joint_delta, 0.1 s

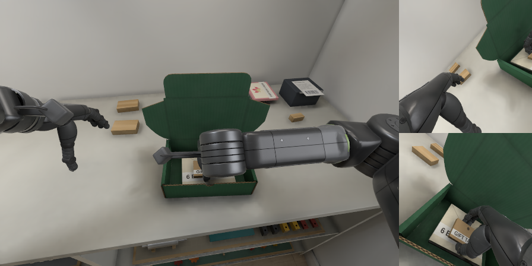R joints 94 24 -86 123 50 -97 93, 438 -15 858, 0 0 -100, 100 5 0, 46, tips 15 14 125, 23 75 125, 6 75 125, -10 43 56, -22 42 51. L joints 113 73 -84 131 77 -79 52, 433 258 964, 0 0 -100, -99 13 0, 96, tips 15 18 120, 21 -111 121, 4 -112 122, -12 -112 119, -28 -109 99. Torso joints 189. Base. Head 0 36. Camera 157 2 1274, 71 0 -71, 0 -100 0

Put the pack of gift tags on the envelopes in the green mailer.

R498500498500497501501502t500499500i500502500m500502500r500500500l501500500 Lt500500500i500500500m500500500l500500500 B500500500 E501500
